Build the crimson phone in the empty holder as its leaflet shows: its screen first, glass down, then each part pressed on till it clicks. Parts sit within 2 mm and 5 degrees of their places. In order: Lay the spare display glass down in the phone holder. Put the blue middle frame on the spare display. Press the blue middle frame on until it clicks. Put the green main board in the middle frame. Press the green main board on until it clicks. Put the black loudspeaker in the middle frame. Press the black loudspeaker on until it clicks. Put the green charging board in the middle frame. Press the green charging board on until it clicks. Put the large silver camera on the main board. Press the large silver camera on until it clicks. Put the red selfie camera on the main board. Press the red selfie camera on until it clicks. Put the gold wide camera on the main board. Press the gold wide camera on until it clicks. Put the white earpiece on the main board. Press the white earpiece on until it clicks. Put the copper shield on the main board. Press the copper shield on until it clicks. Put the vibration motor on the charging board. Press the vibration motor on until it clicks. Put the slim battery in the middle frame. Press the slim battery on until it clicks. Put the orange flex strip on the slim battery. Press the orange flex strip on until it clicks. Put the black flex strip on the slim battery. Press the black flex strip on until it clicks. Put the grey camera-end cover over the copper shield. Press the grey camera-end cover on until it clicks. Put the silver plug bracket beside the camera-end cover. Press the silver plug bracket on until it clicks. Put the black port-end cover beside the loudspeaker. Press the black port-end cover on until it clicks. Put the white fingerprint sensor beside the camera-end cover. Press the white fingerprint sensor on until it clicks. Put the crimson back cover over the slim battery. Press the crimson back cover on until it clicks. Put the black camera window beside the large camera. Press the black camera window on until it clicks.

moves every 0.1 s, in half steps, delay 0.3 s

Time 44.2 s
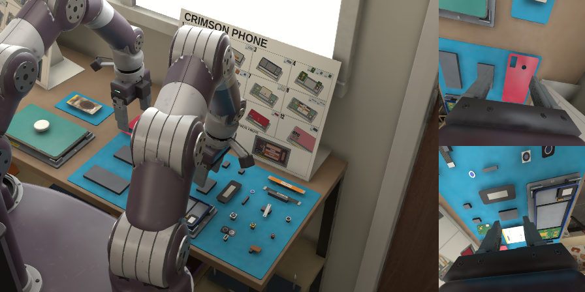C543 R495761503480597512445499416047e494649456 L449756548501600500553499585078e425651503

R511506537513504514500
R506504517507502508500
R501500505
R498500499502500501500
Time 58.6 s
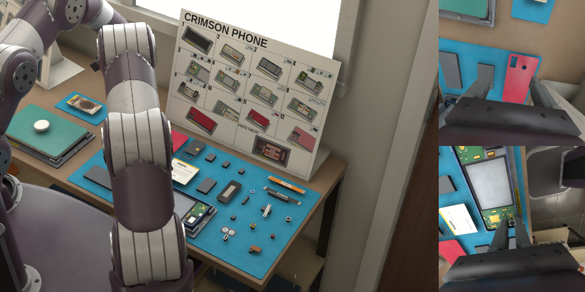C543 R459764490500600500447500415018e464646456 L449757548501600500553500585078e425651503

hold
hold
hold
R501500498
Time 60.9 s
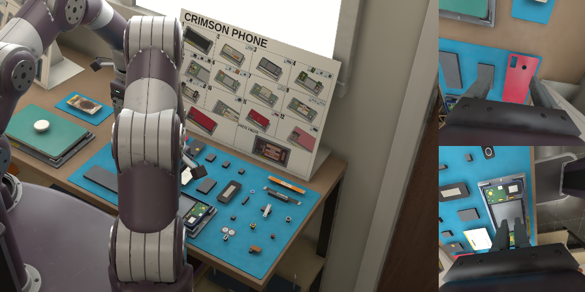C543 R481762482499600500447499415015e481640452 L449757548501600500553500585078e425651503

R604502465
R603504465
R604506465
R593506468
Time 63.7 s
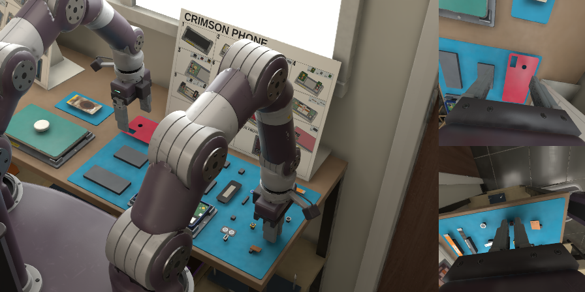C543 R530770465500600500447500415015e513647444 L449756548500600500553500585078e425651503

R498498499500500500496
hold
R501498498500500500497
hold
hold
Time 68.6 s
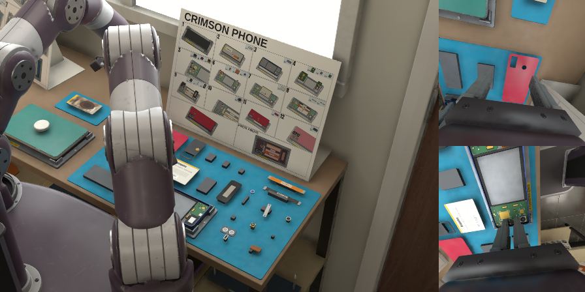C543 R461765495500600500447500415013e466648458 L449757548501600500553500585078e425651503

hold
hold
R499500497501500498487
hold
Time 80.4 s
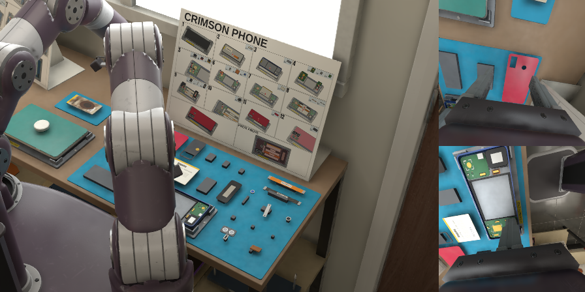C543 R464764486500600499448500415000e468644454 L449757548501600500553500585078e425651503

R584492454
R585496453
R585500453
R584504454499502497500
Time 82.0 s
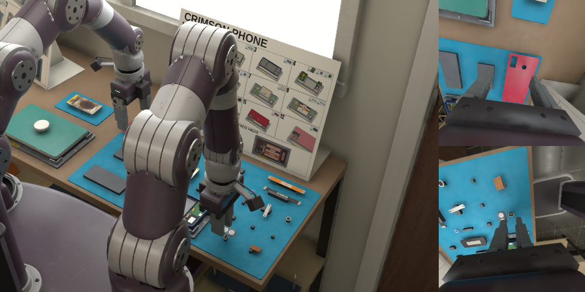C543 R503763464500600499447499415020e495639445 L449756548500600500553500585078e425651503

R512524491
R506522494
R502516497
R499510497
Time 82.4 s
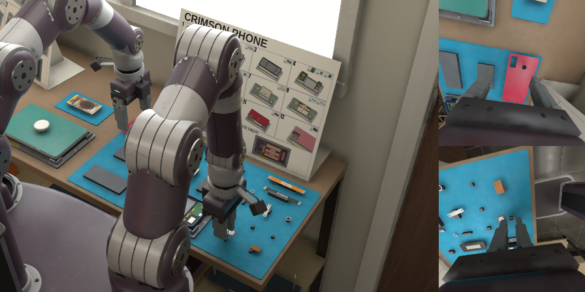C543 R505767463500600499447499415020e497642446 L449756548500600500553500585078e425651503

hold
hold
hold
R501498498500500500497
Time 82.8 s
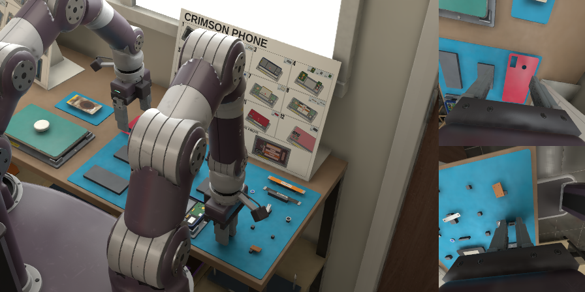C543 R505770463500600499447499415020e498644447 L449756548500600500553500585078e425651503

R500498500500500500496
R498500499
R498500499500500500497
R499498497
R499498497501500498497
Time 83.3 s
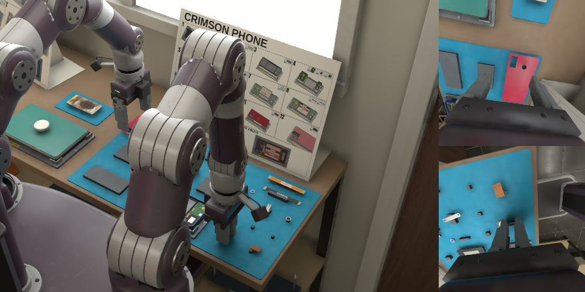C543 R505769463500600499447499415016e498644448 L449756548500600500553500585078e425651503

hold
hold
R500496500500500500496
R501480498500500500509
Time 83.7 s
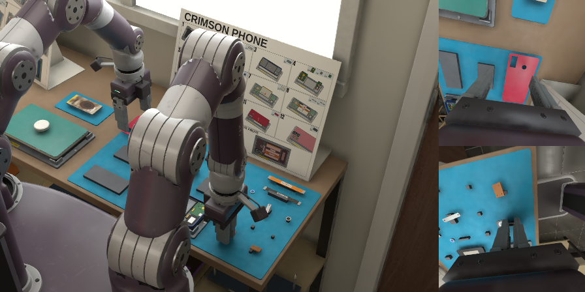C543 R505770463500600499447500415013e498644448 L449756548500600500553500585078e425651503

R497464501
R478464515
R455472534
R434482554
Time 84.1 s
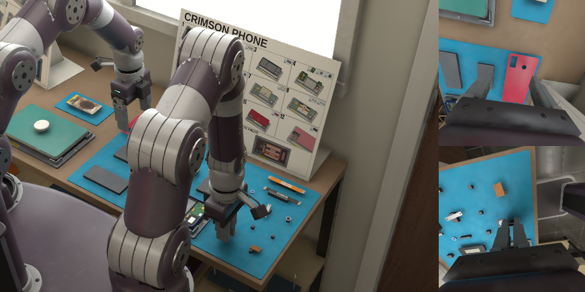C543 R505767463501600500447500415013e497643447 L449757548500600500553500585078e425651503

R417486567501500503500
R408490574
R408494574
R408500574
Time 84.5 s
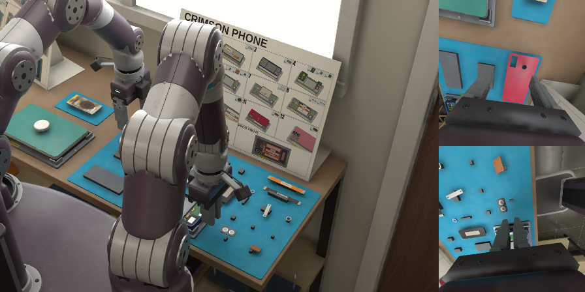C543 R493762474501600499447500415013e486639448 L449757548500600500553500585078e425651503

R409504572
R415508566
R428508555
R448508541
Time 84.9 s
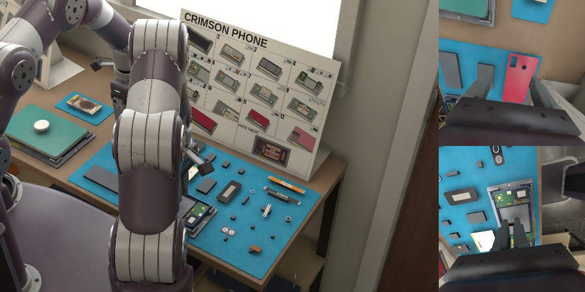C543 R475762489501600499447500415013e474643455 L449756548500600500553500585078e425651503

R465504528
R481502512
R495500501
hold
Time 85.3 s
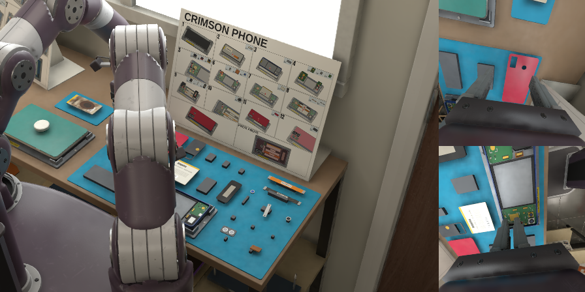C543 R464763498501600499447500415013e468648458 L449757548501600500553500585078e425651503

hold
R501502498500500500505
R501506498
R499506497
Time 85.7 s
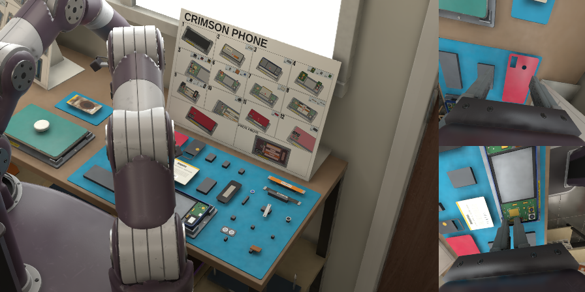C543 R463763500501600500447500415013e467649459 L449757548501600500553500585078e425651503

R499506497
hold
R501502498501500503510
R501500498501500503506
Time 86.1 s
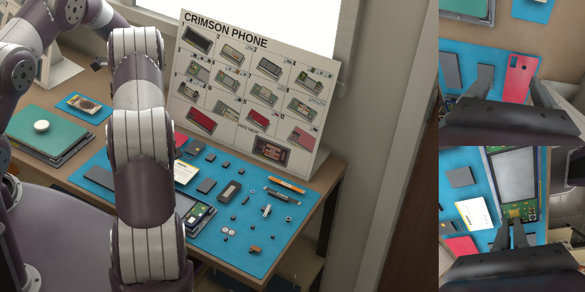C543 R463765500501600499447500415012e467650460 L449757548501600500553500585078e425651503

R501500498500500500500
hold
R499498497
R500494496
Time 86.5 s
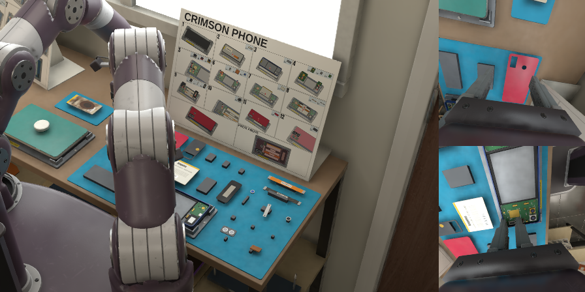C543 R463765500500600500447499415018e467650460 L449757548501600500553500585078e425651503

R502490497
R508492493
R515496490
R513498489
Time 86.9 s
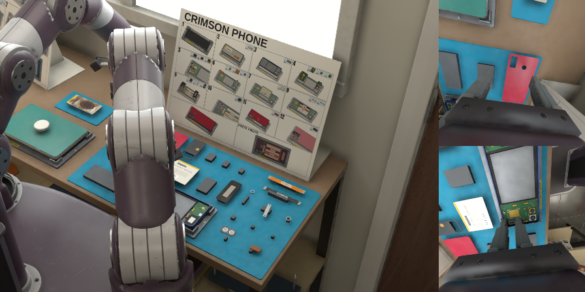C543 R463765500500600499447500415018e467650460 L449757548501600500553500585078e425651503

hold
hold
R498498499500500500482
hold
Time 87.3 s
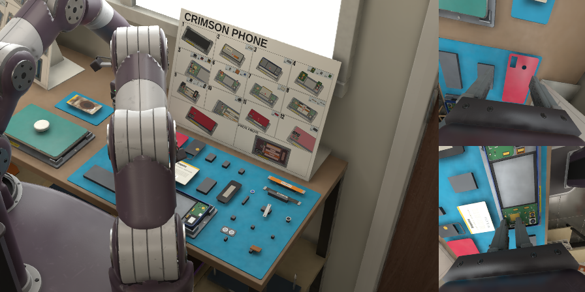C543 R465764498500600499447500415018e469649459 L449757548501600500553500585078e425651503

hold
hold
R502500497
R502504497
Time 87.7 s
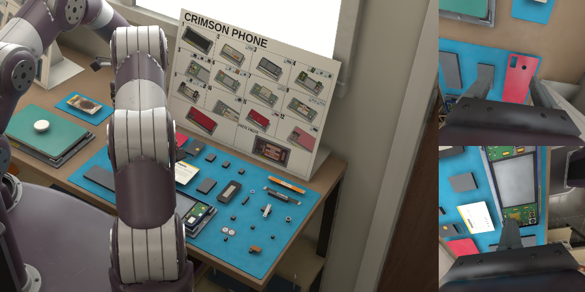C543 R465764498500600499447499415000e469649459 L449757548501600500553500585078e425651503

R501508498
R501510498
R501510498
R499508497
R499510497
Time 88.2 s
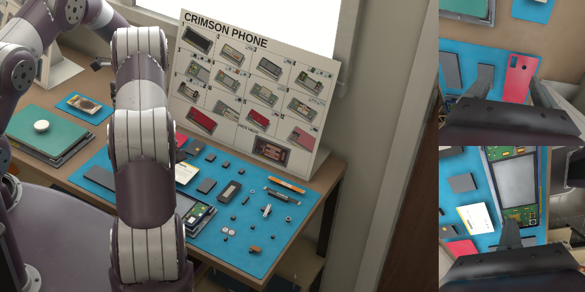C543 R465766498500600499447499415000e469650460 L449757548501600500553500585078e425651503

hold
hold
R499498497
R503486495
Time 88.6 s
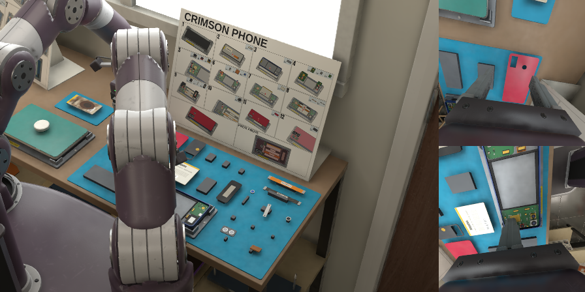C543 R465766498500600500447500415000e469650460 L449756548501600500553500585078e425651503

R516482488496510500500
R531480479492522498529
R547486467489530498500
R554490462488534497500
R560492461486536496500
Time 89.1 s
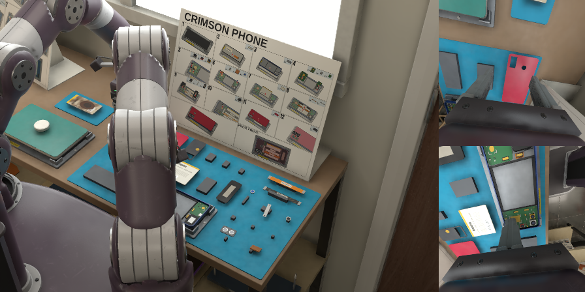C543 R468763496500600497441498419000e470648459 L449757548501600500553500585078e425651503

R560492461486538496500
R560494461486538496500
R560494461486538496500
R560496461486538496500
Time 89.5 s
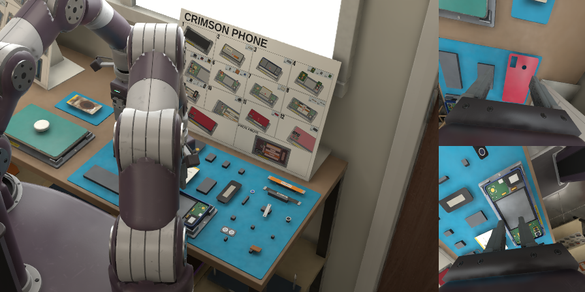C543 R478762490500599489425493434029e476646458 L449757548501600500553500585078e425651503

R558496460486538496500
R558498460484538495500
R560498461484536495500
R560500461486536496500
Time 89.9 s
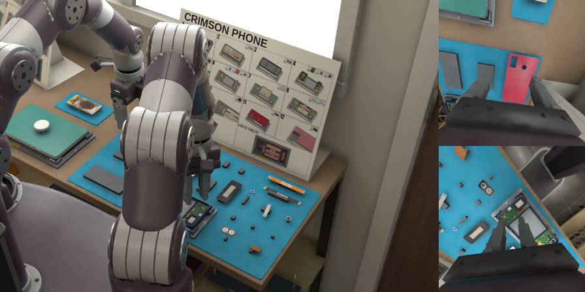C543 R492761481497598478408489462029e486646456 L449756548501600500553500585078e425651503

R557500462486536496500
R557502462486538496500
R557502462486538496500
R557504462486536496500
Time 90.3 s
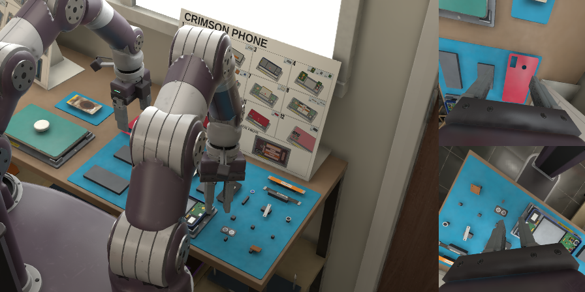C543 R502761474493595471402488485029e493647455 L449757548501600500553500585078e425651503

R556504463486536496500
R550504466486536496500
R543506470487536495500
R532510477487532495500
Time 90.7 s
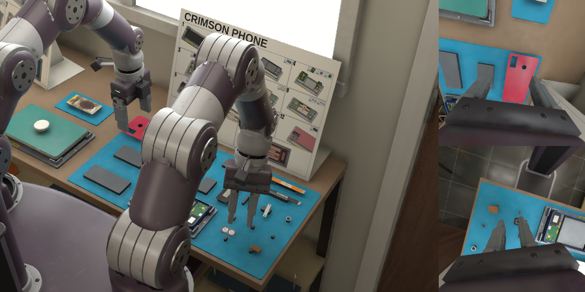C543 R516762465484592463402490517029e506651453 L449756548501600500553500585078e425651503

R521512484490526497500
R508508493494516499500
R502502497
hold
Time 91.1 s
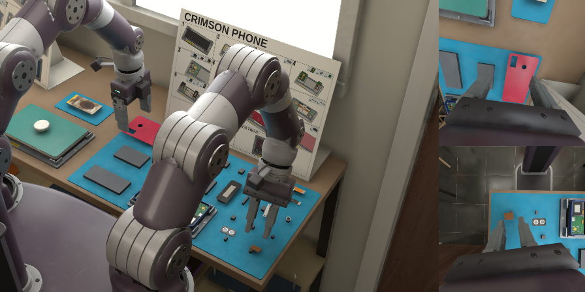C543 R522764460478589460408495538029e512654452 L449756548501600500553500585078e425651503

hold
hold
hold
R498498499
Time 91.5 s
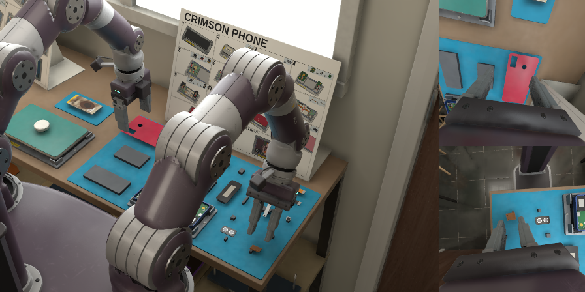C543 R523764460477588459410496542029e514656452 L449756548500600500553500585078e425651503

hold
hold
R498498499
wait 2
R495504488
R491508479501500498500
R491512479
R493512484
R493514489
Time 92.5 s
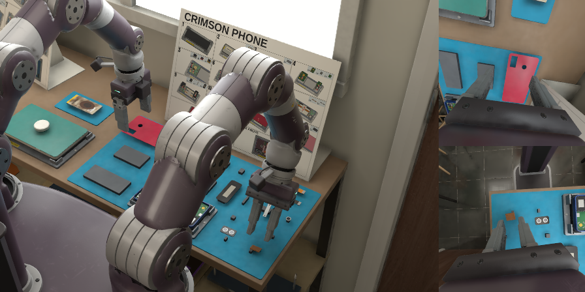C543 R522765459477588459409496542029e514655451 L449757548500600500553500585078e425651503

R494516490
R497512494
R499508495
hold
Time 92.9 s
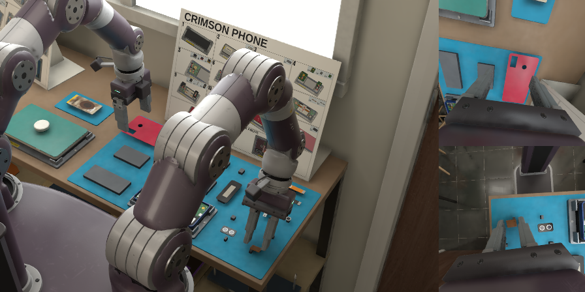C543 R521768456477589460409496542029e514656451 L449756548500600500553500585078e425651503

hold
R498500496500500500497
hold
R498500499500500500497
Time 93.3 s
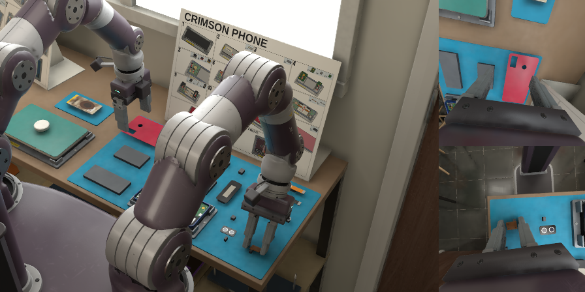C543 R521770455477589460409496542029e514657452 L449756548500600500553500585078e425651503

R498500499
R498500499500500500497
hold
hold
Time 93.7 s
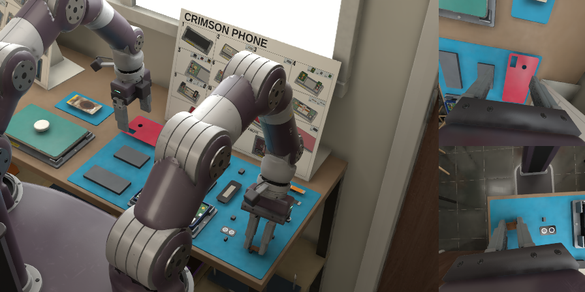C543 R520770455478589460409496542024e514657452 L449756548500600500553500585078e425651503

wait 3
R498478499
R496458500502498501500
R486458508504490500500
R473472514508480502500
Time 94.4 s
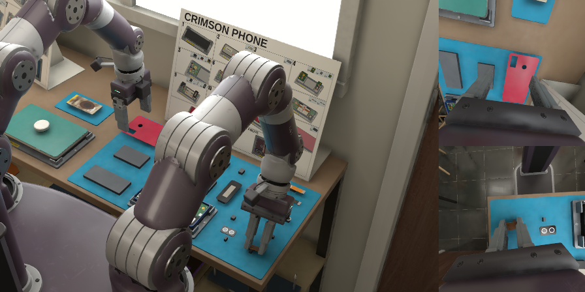C543 R520769455478589459409496542022e514657452 L449756548500600500553500585078e425651503

R460484525510470503500
R451490532512464503500
R447492536512462503500
R448494534514464504500
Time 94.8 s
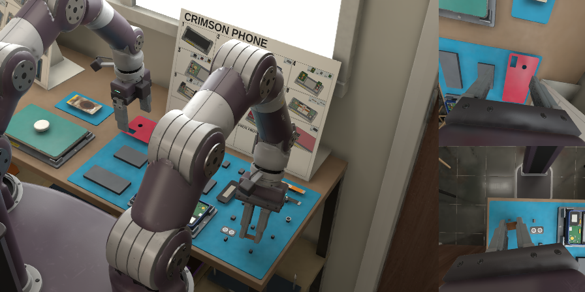C543 R516762458482590461405493530022e508650451 L449756548500600500553500585078e425651503

R447494536514464504500
R447496536514464504500
R447496536514462504500
R445498535513462505500
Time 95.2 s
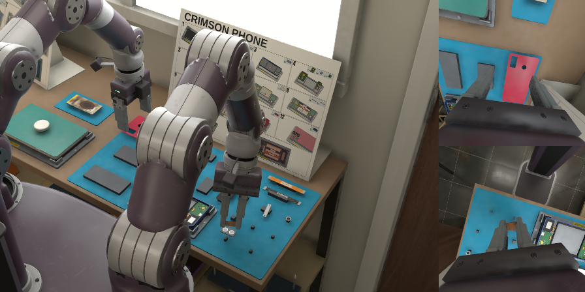C543 R505761466490594466400490502022e498647453 L449756548500600500553500585078e425651503

R447498536514464504500
R446500538514464504500
R447500536514464504500
R447502536514462504500
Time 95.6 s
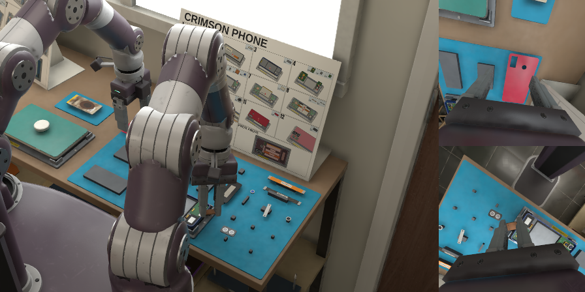C543 R494761474496596473404489474022e488645455 L449757548500600500553500585078e425651503

R446502538516462505500
R446502538516464505500
R447502536514464504500
R447504536514464504500
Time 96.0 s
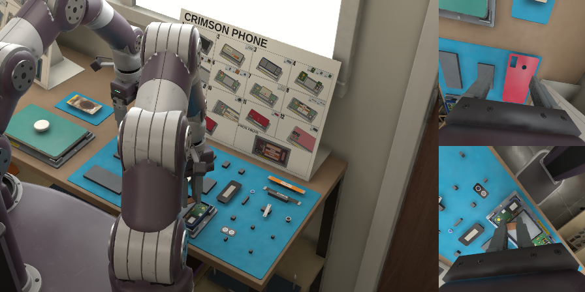C543 R483762483500598482415491448022e480645456 L449757548500600500553500585078e425651503

R449504535514462504500
R455504529513464505500
R466504522513468505500
R478502515511474504500
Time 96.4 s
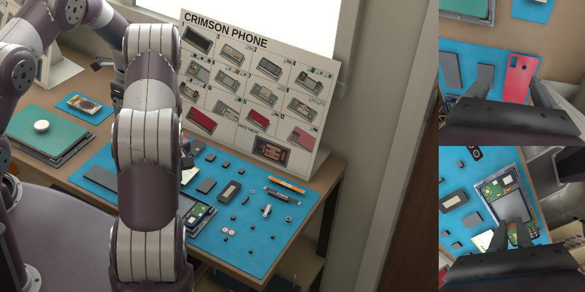C543 R473762490502600491429495430022e474646457 L449757548500600500553500585078e425651503

R489500507506484501500
hold
R499500497
hold
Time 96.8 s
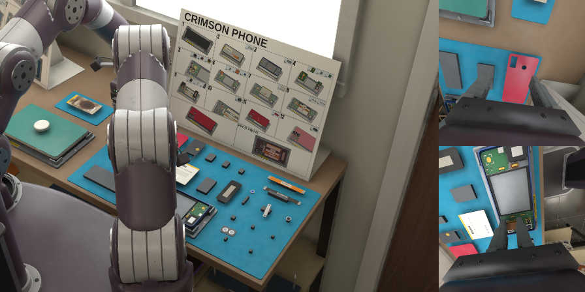C543 R467763495500600499447499415022e470647457 L449757548501600500553500585078e425651503

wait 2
R502498497
hold
R502498497
hold
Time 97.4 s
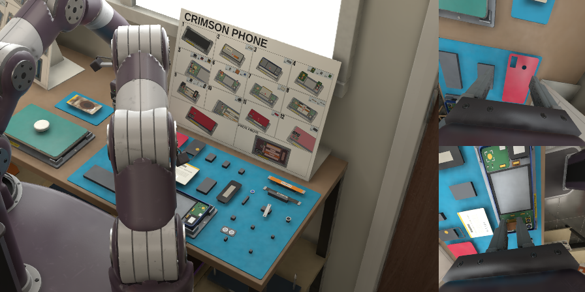C543 R467764495500600499447499415022e469647457 L449757548501600500553500585078e425651503

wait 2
R499502497500500500495
R499504497
R499506497
R501504498
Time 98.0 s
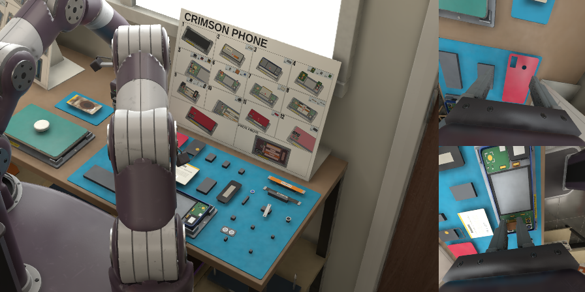C543 R467764495500600499447499415022e470647457 L449757548501600500553500585078e425651503

R501504498502500501500
R501502498502500501510
R499500497500498500506
hold
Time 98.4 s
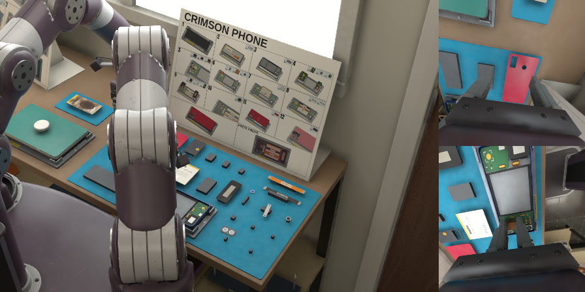C543 R467765495500600499447499415021e470648458 L449757548501600500553500585078e425651503

hold
R501498498
R501494498
R501492498
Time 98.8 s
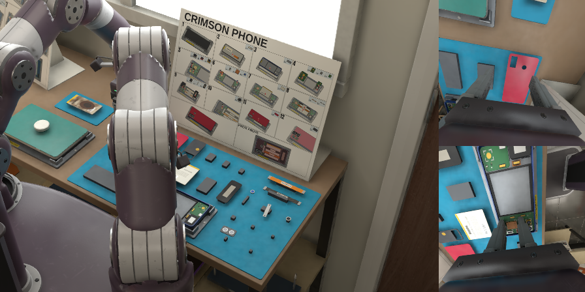C543 R467765494500600499448499415027e469648458 L449757548501600500553500585078e425651503

R497492501
R495496501
hold
hold
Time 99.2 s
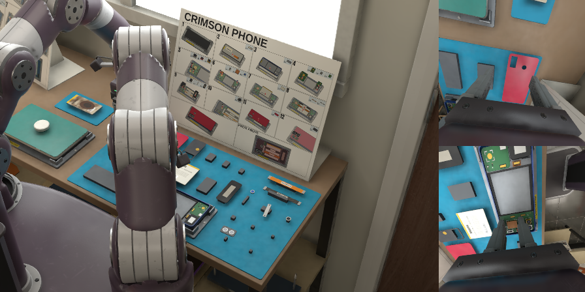C543 R467764495500600499448499415027e470648457 L449757548501600500553500585078e425651503

R499498497502502501473
hold
R501498498500500500500
hold
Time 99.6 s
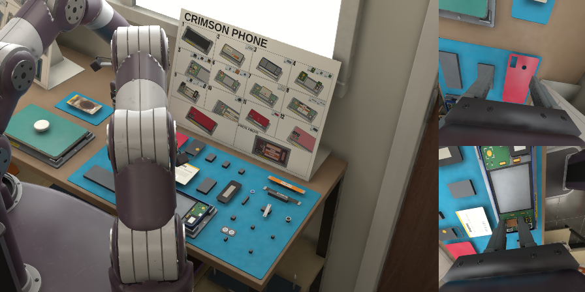C543 R466764495500600499448499415027e469648458 L449757548501600500553500585078e425651503

R501500498
R499504497
R499510497
R501512498
